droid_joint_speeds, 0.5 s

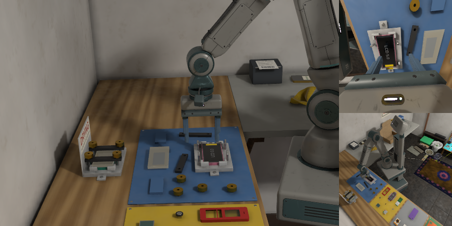R joints 8 9 25 130 -5 41 -87, 401 95 875, 0 1 -100, 95 31 0, 74. Torso joints 416. Camera 39 1336 1484, 32 -87 -38, -94 -33 -5

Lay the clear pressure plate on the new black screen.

[-0.17, 0.47, -0.07, -0.63, -0.23, 0.20, 0.19, 0.33, 0.000]
